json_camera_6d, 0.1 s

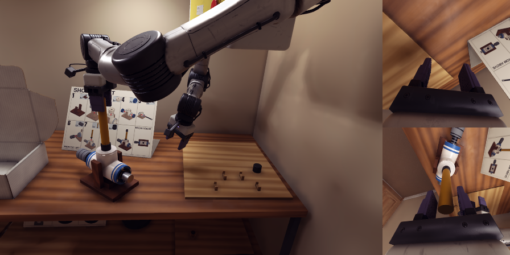R -285 -72 716, -6 92 39, 6 -39 92, 45. L -62 53 909, -32 77 55, -72 -57 39, 60. Base. Camera 539, 6 -92 -39
{"right": {"position": [-0.285, -0.072, 0.716], "rotation": [-0.997, -0.076, 0.030, 0.057, -0.386, 0.921], "gripper": 0.045}, "left": {"position": [-0.062, 0.053, 0.909], "rotation": [-0.618, 0.276, -0.736, -0.720, -0.575, 0.389], "gripper": 0.060}, "base": [0.000, 0.000, 0.000]}

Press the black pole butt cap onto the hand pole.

{"right": {"position": [-0.284, -0.087, 0.709], "rotation": [-0.997, -0.076, 0.029, 0.056, -0.387, 0.920], "gripper": 0.045}, "left": {"position": [-0.062, 0.053, 0.909], "rotation": [-0.618, 0.276, -0.736, -0.720, -0.575, 0.389], "gripper": 0.060}, "base": [0.000, 0.000, 0.000]}
